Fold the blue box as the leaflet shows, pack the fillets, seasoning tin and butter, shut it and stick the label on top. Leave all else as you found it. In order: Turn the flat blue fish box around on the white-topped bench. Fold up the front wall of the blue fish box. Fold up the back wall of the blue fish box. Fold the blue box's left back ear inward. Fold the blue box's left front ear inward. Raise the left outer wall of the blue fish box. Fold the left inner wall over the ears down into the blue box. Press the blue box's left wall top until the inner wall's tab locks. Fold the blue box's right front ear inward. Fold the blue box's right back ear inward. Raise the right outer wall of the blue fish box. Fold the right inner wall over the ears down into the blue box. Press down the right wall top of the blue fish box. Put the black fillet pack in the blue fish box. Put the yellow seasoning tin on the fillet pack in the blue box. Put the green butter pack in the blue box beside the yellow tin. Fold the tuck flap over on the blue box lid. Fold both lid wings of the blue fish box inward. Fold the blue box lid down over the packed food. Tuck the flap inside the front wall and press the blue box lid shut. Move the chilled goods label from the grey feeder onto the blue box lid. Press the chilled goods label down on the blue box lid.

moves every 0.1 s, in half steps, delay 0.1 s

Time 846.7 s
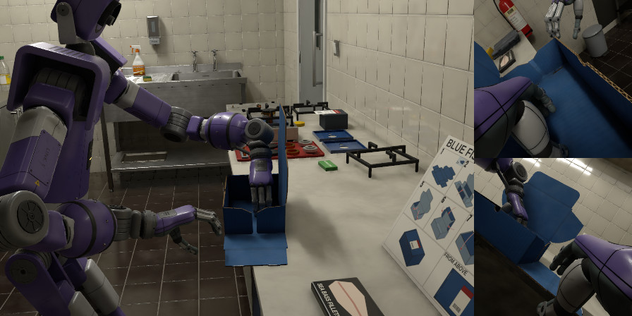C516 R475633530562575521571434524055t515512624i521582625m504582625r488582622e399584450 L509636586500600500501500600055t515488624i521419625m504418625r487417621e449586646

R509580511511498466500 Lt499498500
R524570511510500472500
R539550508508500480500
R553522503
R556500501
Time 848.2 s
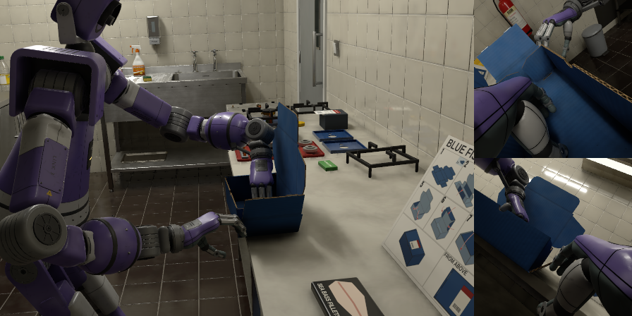C516 R490635535565570530563428529055t515511624i521580625m504582626r488582622e405591455 L510635586501600500501500600054t514488624i521419625m504419625r487417621e449586645

R504470517485494532500m500499500
R506472516483494533500i500507501m500497500
R507474517483496533500 Lt503501500m500499501
R505474518483498533500i501508500 Li501499501
R507474517482498531500
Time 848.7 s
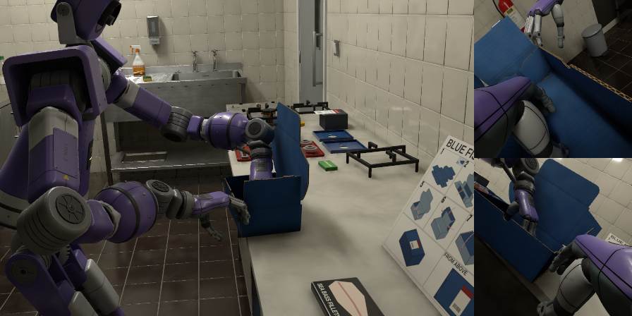C516 R490628539542588522578453541054t515511624i520579626m504583626r488582622e420583451 L510636586501600500501500600055t516488624i521419625m504418625r487417621e449586645

R507470514480496532500i501507500
R511462512480494532500i500507500
R509456511482488531500m500500499
R505452511483482528500 Lt500500501
R503454512482476524500
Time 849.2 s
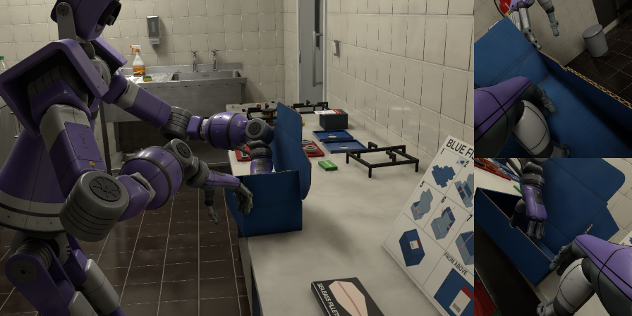C516 R490619542515598509585482550055t515511624i521582626m504581625r488582622e437578454 L510635586501600499501501600055t517489624i521419626m504418625r487417621e449586646

R506456513484470520500 Lt499499501
R511464517488468515500i500500499 Lt499499500
R514474522491466511500m502503501e545474521
R518486527493464507500i500500499 Li500498500
R520498530495462503500i500501500 Lt499499500
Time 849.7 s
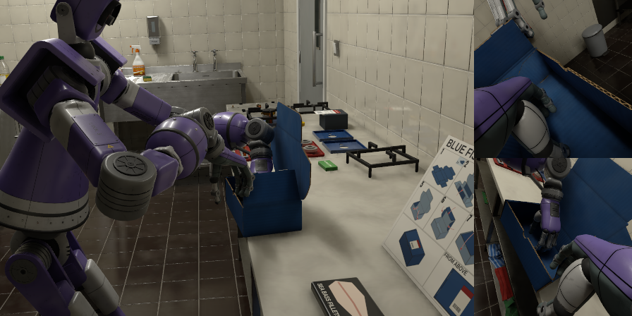C516 R490609545499600499569502572055t515511624i522584625m503580625r488582622e450570458 L509635586500600500501500600055t516489625i521419626m504418625r487417621e449586645

R519508533498462501500i499502500 Lt498499500
R520514534498464501500m501505501
R519518528499464503500m501505501
R520520520501462502500i499503501m500507501 Lt498499499i501499499
R523524513504462499500
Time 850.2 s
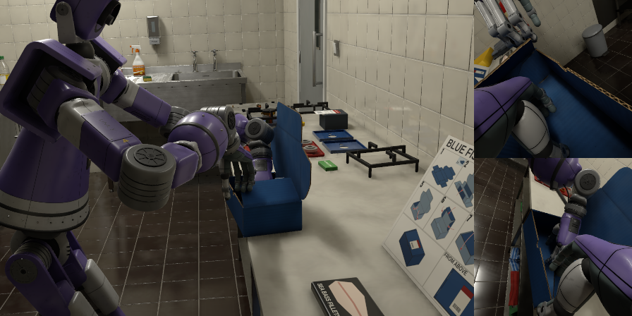C516 R494610552498600496541505591053t515511624i522580625m505579625r488582622e457570464 L509635586500600500501500600056t516489625i521418626m504418625r487417621e449586645

R523528509503464498500i498504501m500505501
R522532505503464498500i498506500m500504500
R519532504504464499500m499499500 Lt498498500i499501501
R513526501504470499500m499497500
R507514500i501499500m499497500
